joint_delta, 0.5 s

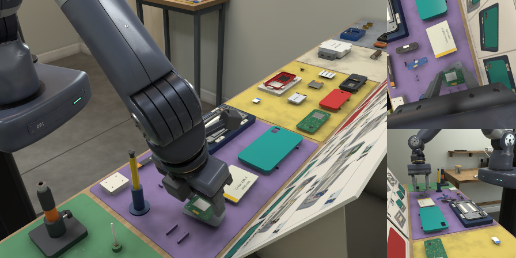R joints 18 57 76 26 51 72, 573 -84 44, 10 33 -94, 95 -30 0, 50. Torso joints 545. Base. Camera 713 -456 449, -33 77 -55, 92 38 -1

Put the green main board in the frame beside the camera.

R359472532514449627495 B500500500
